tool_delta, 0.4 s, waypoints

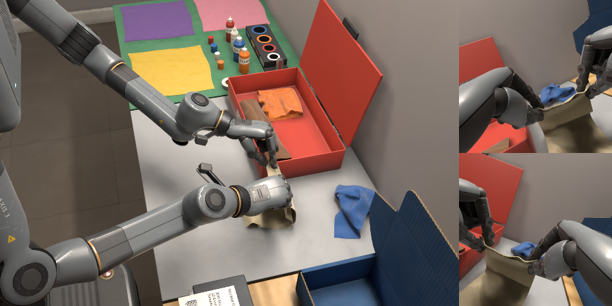R 118 857 696, 37 83 42, 89 -45 12, 0, tips 14 39 124, 24 53 126, 6 45 64, -14 43 56. L 104 858 797, 46 83 -32, -89 45 -12, 0, tips 16 -39 124, 24 -52 125, 6 -45 63, -14 -43 57. Base. Camera 971, 0 72 69, 100 -1 0

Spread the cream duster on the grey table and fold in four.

R498460513499500500500t503514496i499486494m500500500r500499501 L491534512504504509500t503486496i499513495m500500500r500500500 B500500500
